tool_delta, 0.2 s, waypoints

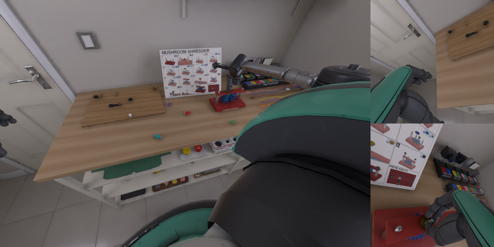R 274 407 665, 6 100 2, 38 -4 92, 4, tips 15 39 122, 24 60 126, 6 55 123, -10 43 56, -22 42 51. L -435 248 183, 0 100 0, 60 0 -80, 96, tips 15 12 123, 21 -106 124, 4 -106 125, -13 -107 122, -28 -104 102. Base. Head -37 46. Camera 528, 2 73 68, 100 -2 0

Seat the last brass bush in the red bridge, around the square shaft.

R499501519502498500496t501503500i499494498m500500500r499501500l501499501 L504498500500500500500 B500500500 E500499
